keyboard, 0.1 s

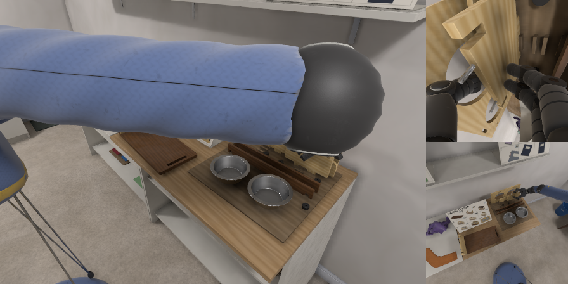R 386 562 796, 7 72 69, -81 45 -39, 27, tips 0 -26 177, 15 24 178, -15 23 178. Base. Camera 685, 0 56 83, 100 0 0

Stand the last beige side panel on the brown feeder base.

> x9 thumb 0 1 0 index 0 -1 0 middle 0 -2 0
